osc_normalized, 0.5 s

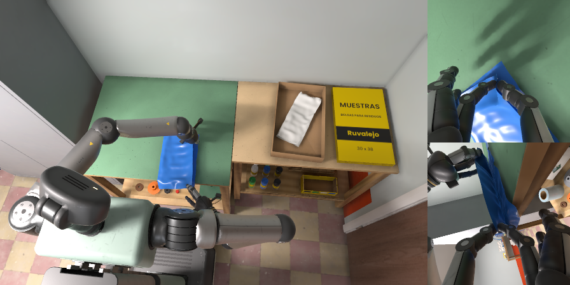R 320 -164 834, 69 71 -14, -20 0 -98, 0, tips 0 -9 146, 23 77 145, 0 4 148, -23 78 145. L 581 -148 843, 33 1 -94, -61 -76 -22, 0, tips 0 6 146, 23 -78 145, 0 -10 148, -23 -78 145. Base. Camera -48 -402 2150, 42 10 -90, 10 -99 -6

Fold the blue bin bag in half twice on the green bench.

[0.000, -0.019, -0.005, 0.000, 0.000, 0.000, 1.00, 0.000, 0.000, 0.000, 0.000, 0.000, 0.000, 0.000, 0.000, 0.000, 0.000, 0.000, 0.000, 0.003, -0.019, -0.003, 0.000, 0.000, 0.000, 1.00, 0.000, 0.000, 0.000, 0.000, 0.000, 0.000, 0.000, 0.000, 0.000, 0.000, 0.000, 0.000, 0.000, 0.000, 0.000]
